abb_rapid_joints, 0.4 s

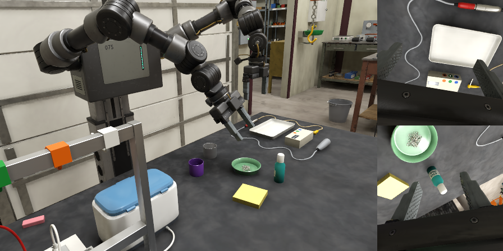R joints 113 -15 -138 73 -24 4 -170, 665 113 141, 47 33 -82, -9 94 33, 60. L joints -51 136 43 106 -65 21 146, 503 383 180, 0 0 -100, 0 100 0, 110. Torso joints 752. Camera 1164 -521 469, -72 59 -36, 64 76 -5
T_ROB_R: MoveAbsJ [112.8,-14.7,-138.2,73.4,-24.1,3.5,-170.0], vmax, fine, tool0;
T_ROB_R: g_MoveTo 59.8;
T_ROB_L: MoveAbsJ [-51.4,136.3,43.3,106.0,-65.5,21.0,145.6], vmax, fine, tool0;
T_ROB_L: g_MoveTo 110.0;
Set_torso [752.4];

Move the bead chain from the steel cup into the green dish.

T_ROB_R: MoveAbsJ [114.3,-14.4,-137.6,73.6,-24.6,4.9,-169.7], vmax, fine, tool0;
T_ROB_L: MoveAbsJ [-51.4,136.3,43.3,106.1,-65.5,21.0,145.6], vmax, fine, tool0;
